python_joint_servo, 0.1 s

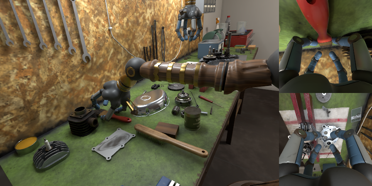R joints -43 63 90 111 -63 -99 -19, 612 -354 267, 2 2 -100, 68 -73 0, 49, tips 0 -34 179, 35 0 179, 0 35 179, -35 0 179. L joints -64 10 72 89 -11 -47 -53, 764 257 36, 69 11 -71, -54 74 -40, 55, tips 0 43 178, 39 -8 176, 0 -32 175, -32 0 175. Torso joints 576. Camera 217 641 387, 59 -70 -41, -79 -61 -10
right.servo_j([-0.749, 1.104, 1.572, 1.938, -1.100, -1.737, -0.329])
right.gripper.move(0.049)
right.move_thumb(0.000, -0.034, 0.179)
right.move_index(0.035, 0.000, 0.179)
right.move_middle(0.000, 0.035, 0.179)
right.move_ring(-0.035, 0.000, 0.179)
left.servo_j([-1.118, 0.173, 1.249, 1.553, -0.193, -0.828, -0.917])
left.gripper.move(0.055)
left.move_thumb(0.000, 0.043, 0.178)
left.move_index(0.039, -0.008, 0.176)
left.move_middle(0.000, -0.032, 0.175)
left.move_ring(-0.032, 0.000, 0.175)
torso.move(0.576)

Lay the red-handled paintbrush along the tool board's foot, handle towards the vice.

right.servo_j([-0.748, 1.105, 1.571, 1.937, -1.101, -1.737, -0.328])
left.servo_j([-1.115, 0.174, 1.249, 1.543, -0.187, -0.820, -0.919])
left.gripper.move(0.059)
left.move_thumb(0.000, 0.041, 0.178)
left.move_index(0.039, 0.004, 0.177)
left.move_middle(0.000, -0.039, 0.178)
left.move_ring(-0.039, 0.000, 0.178)
